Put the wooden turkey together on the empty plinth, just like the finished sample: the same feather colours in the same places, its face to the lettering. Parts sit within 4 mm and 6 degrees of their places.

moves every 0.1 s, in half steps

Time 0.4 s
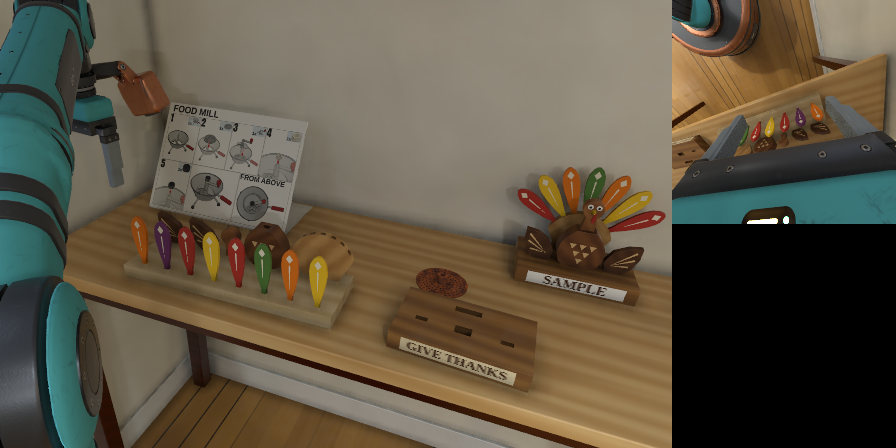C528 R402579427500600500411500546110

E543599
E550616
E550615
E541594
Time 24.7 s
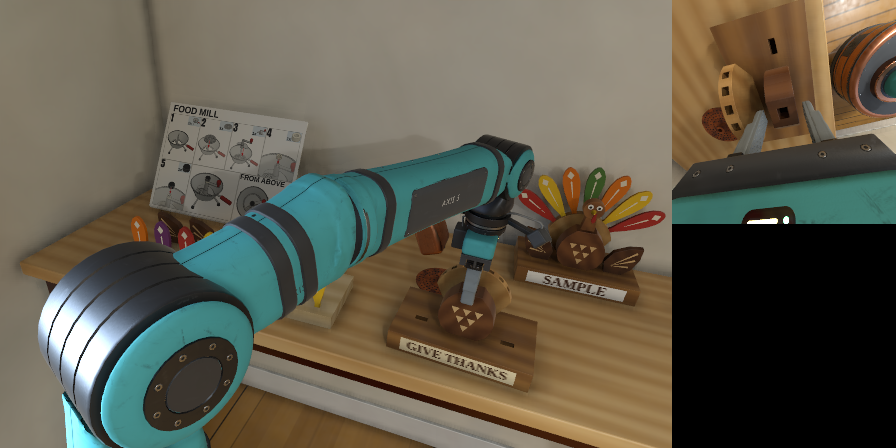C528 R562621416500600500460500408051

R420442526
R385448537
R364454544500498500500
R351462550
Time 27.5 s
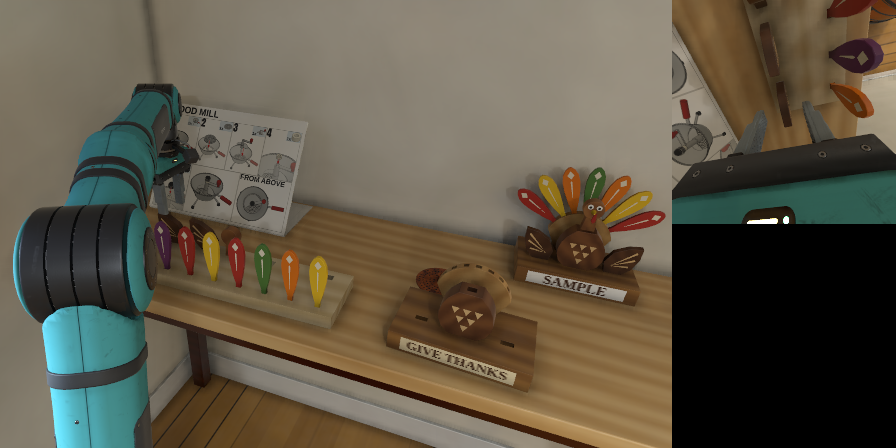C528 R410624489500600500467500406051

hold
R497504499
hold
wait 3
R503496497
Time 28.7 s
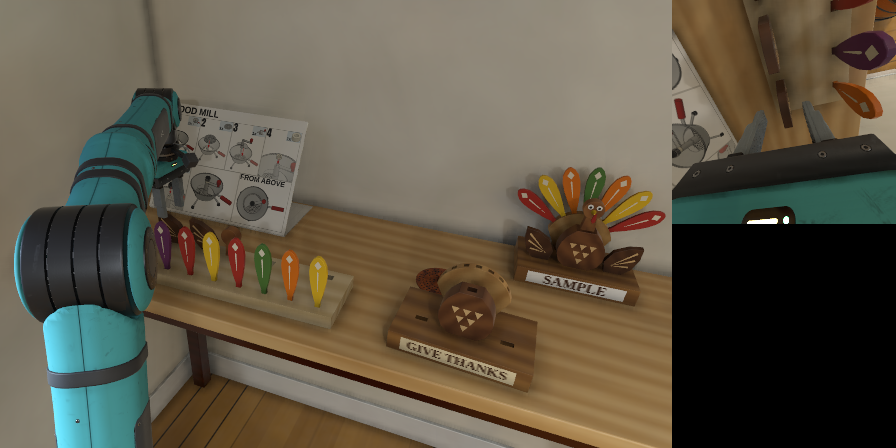C528 R410626490500600500467500405051

R501534497
R501550497
R501552497
R501546497
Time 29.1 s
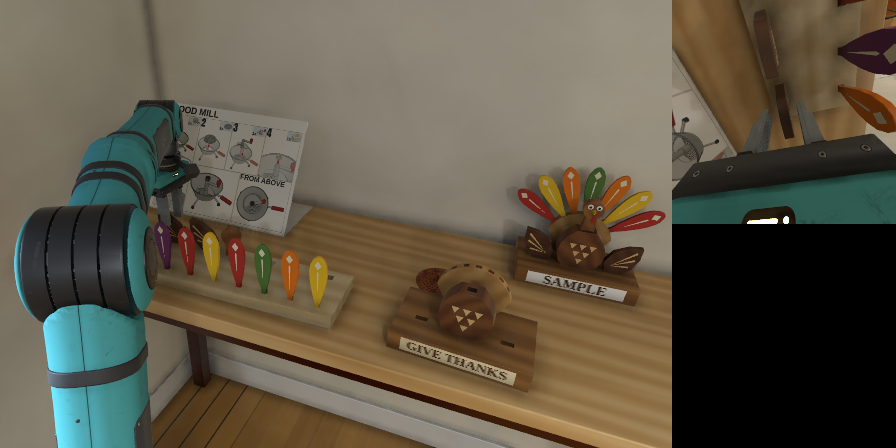C528 R410634490500600500467500405036

R501536496
hold
R501508497
R501500497
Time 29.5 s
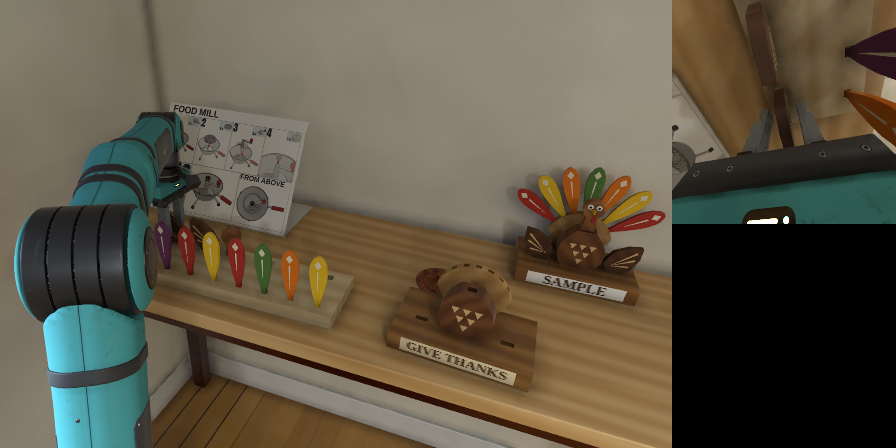C528 R410638489500600500467500405036

hold
hold
hold
R501496497500500500464
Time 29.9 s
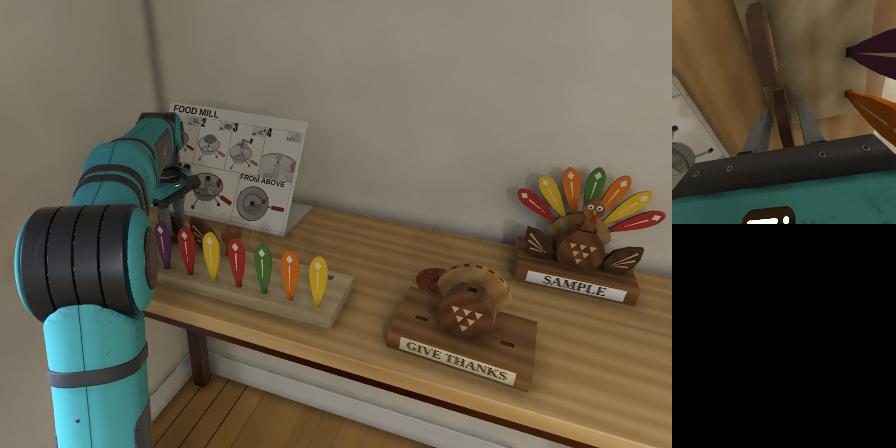C528 R410638489500600500467500405034

hold
hold
hold
R501492497
R501484497
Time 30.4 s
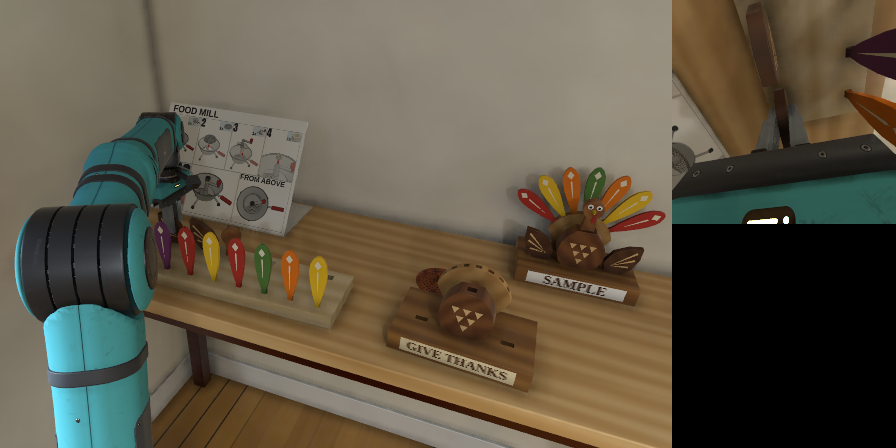C528 R410638489500600500467500405013

R499472498
R499458498
R499450498
R501448497
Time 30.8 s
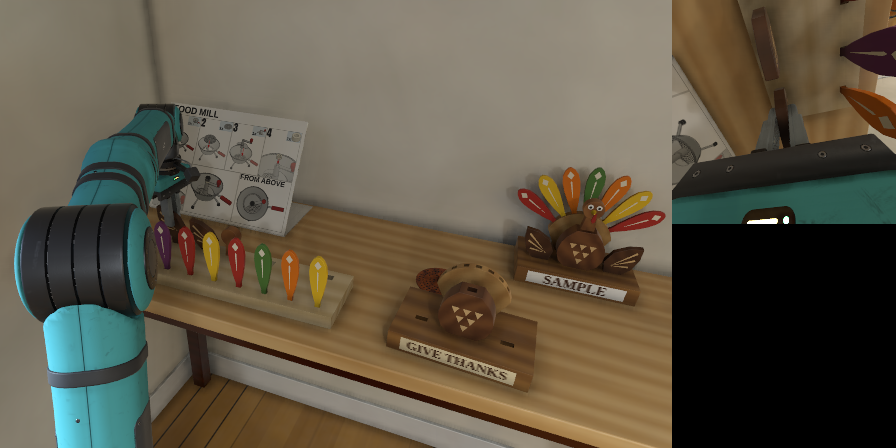C528 R410633490500600500467500405013

R501458496
R501472497
hold
hold
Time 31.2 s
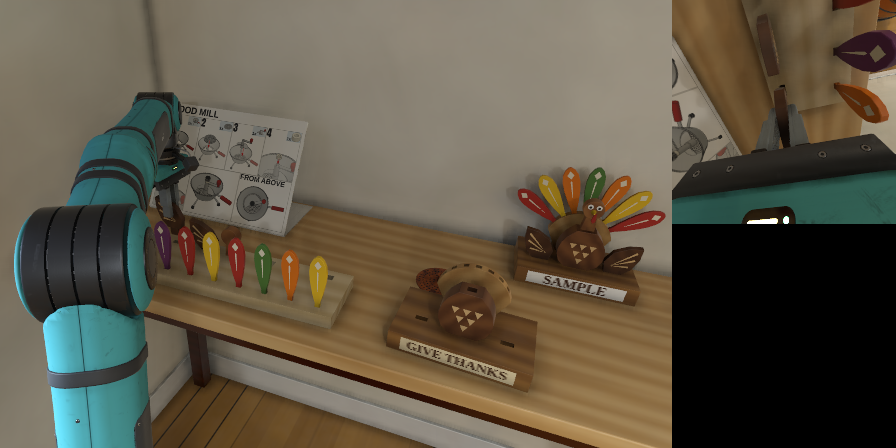C528 R410628490500600500467500405013

hold
R502474495
R504450492
R515414482
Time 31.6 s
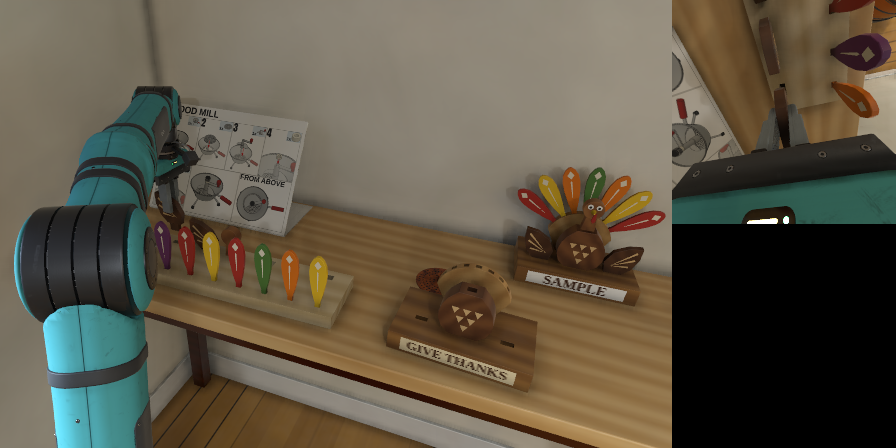C528 R410623489500600500467500405013

R533394472
R563388461502502499500
R594398453
R624420449500504500500
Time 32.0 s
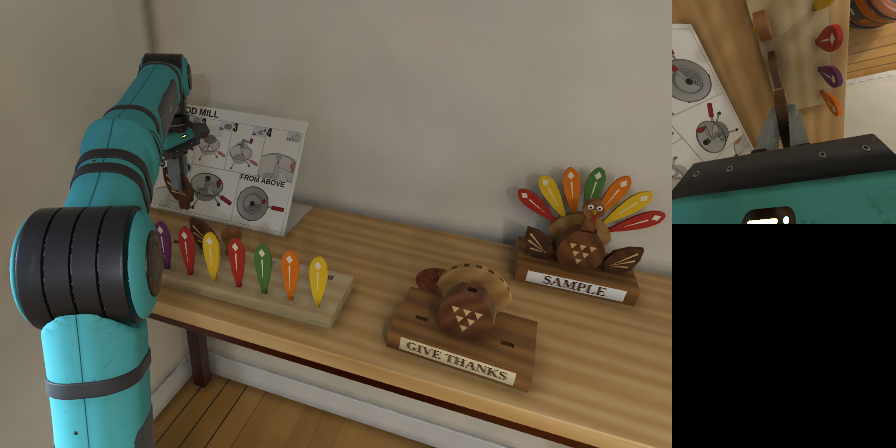C528 R421606483500600501467500406013

R641440444
R651458442
R654470438499502498500
R655480435
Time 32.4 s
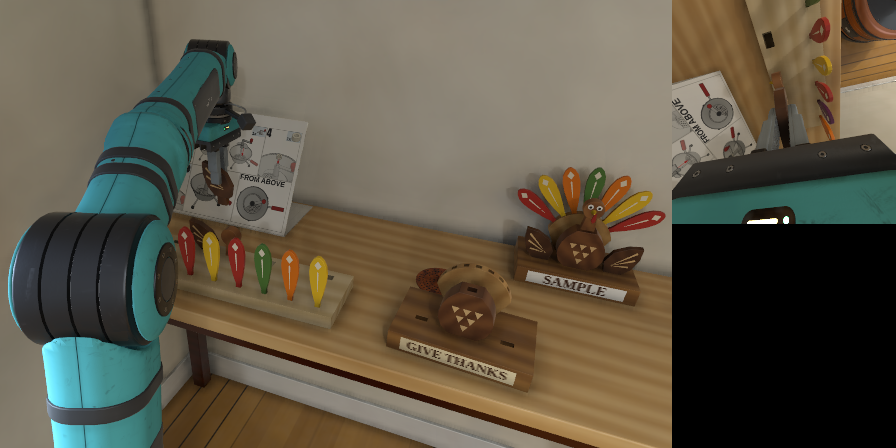C528 R446599474499600500465500406013

R656486432499504498500
R656492432
R655496429
R654500428499502498500
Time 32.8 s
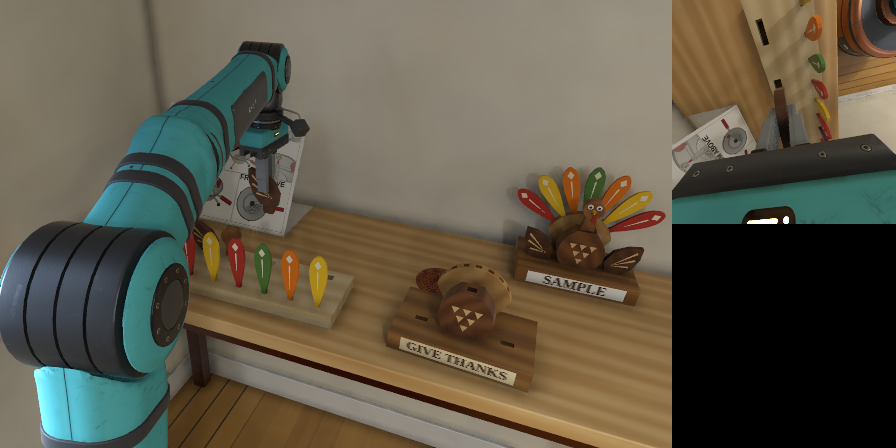C528 R471598463499600500464500407013

R654506426
R653512424501502497500
R652516423501504497500
R650524422
